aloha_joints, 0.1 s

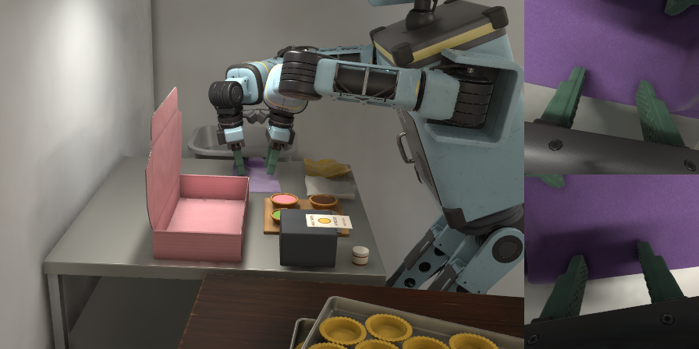R joints 106 19 -94 76 93 -90 -130, 525 -94 28, -19 -3 -98, -12 99 0, 49. L joints 119 -7 -111 87 86 -72 102, 444 -101 28, 19 3 -98, 12 -99 -1, 49. Torso joints 433. Base. Camera 460 1450 580, 0 -94 -35, -100 -1 3
[2.081, -0.127, -1.929, 1.512, 1.493, -1.250, 1.786, 0.45, 1.858, 0.326, -1.632, 1.326, 1.628, -1.569, -2.265, 0.44, 0.433, 0.000, 0.000, 0.000]

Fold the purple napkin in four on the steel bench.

[2.069, -0.131, -1.946, 1.505, 1.481, -1.234, 1.789, 0.45, 1.845, 0.324, -1.639, 1.319, 1.618, -1.554, -2.268, 0.44, 0.432, 0.000, 0.000, 0.000]
